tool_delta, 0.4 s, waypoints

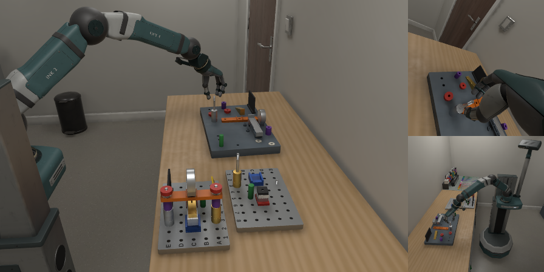R 29 448 1213, 3 100 2, 77 -4 64, 33, tips 15 23 124, 21 71 125, 4 71 125. Base. Camera 596, -1 46 89, 100 2 0

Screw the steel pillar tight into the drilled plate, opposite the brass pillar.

R500497570500500500501t500500500i500501500m500499499 B500500500
